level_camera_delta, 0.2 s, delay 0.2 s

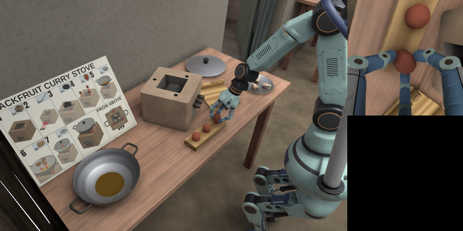R 205 832 898, -39 92 -7, -61 -20 76, 31, tips 0 -24 146, 20 11 146, -21 12 147. Base. Camera 899, 0 68 74, 100 0 0

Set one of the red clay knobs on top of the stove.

R480424509500507500485t500510496i488493494m512493494 B500500500
